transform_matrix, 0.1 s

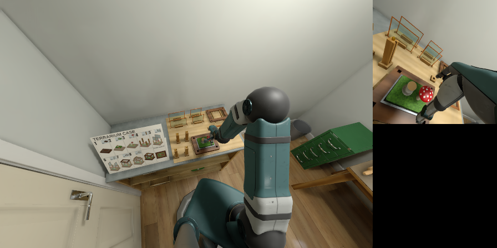R 457 258 973, 0 1 -100, 86 50 1, 70, tips 15 -11 123, 16 103 125, 6 45 79. Base. Head 28 56. Camera 2 207 1756, 49 27 -83, 48 -88 0
matrix: -0.502 0.865 0.000 0.457 0.864 0.502 0.014 0.258 0.013 0.007 -1.000 0.973; gripper: 0.070; thumb: 0.015 -0.011 0.123; index: 0.016 0.103 0.125; middle: 0.006 0.045 0.079
base: 0.000 0.000 0.000
head: 0.496 0.977

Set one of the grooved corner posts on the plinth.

matrix: -0.502 0.865 0.000 0.457 0.865 0.502 0.014 0.258 0.013 0.007 -1.000 0.973; gripper: 0.071; thumb: 0.015 -0.012 0.123; index: 0.015 0.105 0.124; middle: 0.006 0.044 0.075
head: 0.494 0.977
